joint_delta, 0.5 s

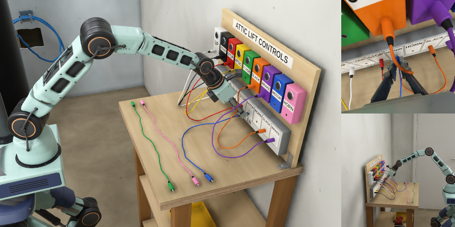R joints 18 38 18 82 -17 24 6, 764 -61 91, 61 -1 -79, -1 -100 0, 12. Torso joints 269. Base. Camera 159 -1032 823, 27 79 -55, 95 -32 0

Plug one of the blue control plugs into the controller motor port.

R502533509458499495483488 B500500500
